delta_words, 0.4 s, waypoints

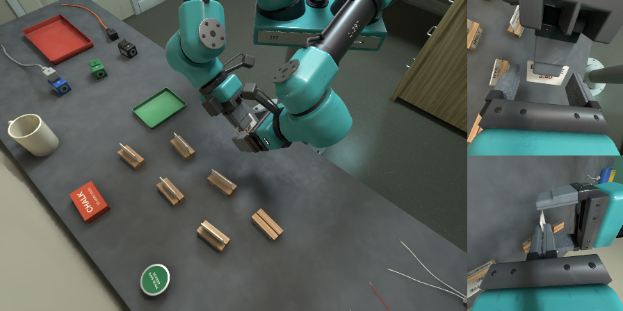R 20 486 398, 58 71 -40, 58 -70 -41, 1. L 42 498 385, -58 71 40, 57 0 82, 83. Camera 1412, 0 84 54, 100 0 0

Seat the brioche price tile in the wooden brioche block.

R up 1 near 11 tipnear 2 ccw 3 tipleft 5 close 1 L right 38 up 13 near 7 tipnear 3 tipright 4 open 11
